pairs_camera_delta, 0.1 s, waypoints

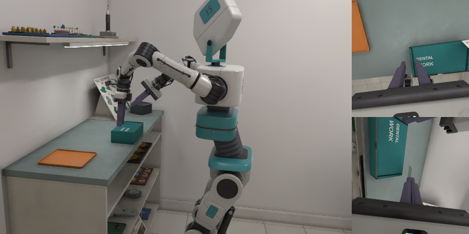R -241 -73 1835, -77 60 24, -63 -77 -10, 0. L -284 30 1659, -12 96 24, 12 -23 97, 30. Base. Camera 547, 4 -97 -24

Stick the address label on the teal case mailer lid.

R: position x=-20 y=+21 z=-58 rotation rx=+0.1 ry=-0.4 rz=-0.2 | L: position x=+0 y=+0 z=+0 rotation rx=+0.0 ry=+0.0 rz=+0.0 grip=+1 | base forward=+0 left=+0 turn_left=+0.0
